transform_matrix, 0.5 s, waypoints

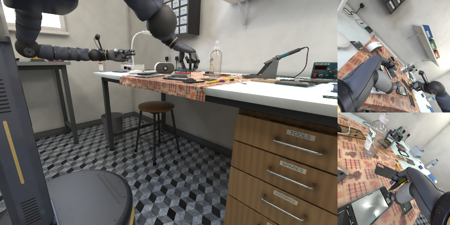R 599 -129 817, 14 -10 -98, 68 -72 17, 23, tips 15 28 124, 24 65 125, 6 66 125, -10 40 66, -21 39 59. L 470 231 905, 29 -96 0, -96 -29 0, 35, tips 15 -22 124, 24 -72 125, 6 -72 125, -10 -40 66, -22 -39 59. Base. Camera -69 -724 856, 63 72 -29, 75 -66 0
right matrix: 0.722 0.677 0.143 0.599 0.691 -0.715 -0.104 -0.129 0.032 0.174 -0.984 0.817; gripper: 0.023; thumb: 0.015 0.028 0.124; index: 0.024 0.065 0.125; middle: 0.006 0.066 0.125; ring: -0.010 0.040 0.066; little: -0.021 0.039 0.059
left matrix: -0.004 -0.957 0.289 0.470 0.001 -0.289 -0.957 0.231 1.000 -0.003 0.002 0.905; gripper: 0.035; thumb: 0.015 -0.022 0.124; index: 0.024 -0.072 0.125; middle: 0.006 -0.072 0.125; ring: -0.010 -0.040 0.066; little: -0.022 -0.039 0.059
base: 0.000 0.000 0.000

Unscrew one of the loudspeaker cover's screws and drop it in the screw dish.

right matrix: 0.725 0.676 0.129 0.598 0.688 -0.717 -0.107 -0.131 0.020 0.167 -0.986 0.808; gripper: 0.014; thumb: 0.015 0.032 0.124; index: 0.023 0.060 0.125; middle: 0.007 0.061 0.125
left matrix: -0.002 -0.957 0.289 0.471 0.000 -0.289 -0.957 0.230 1.000 -0.002 0.000 0.904; thumb: 0.016 -0.023 0.124; index: 0.024 -0.071 0.125; little: -0.021 -0.039 0.059
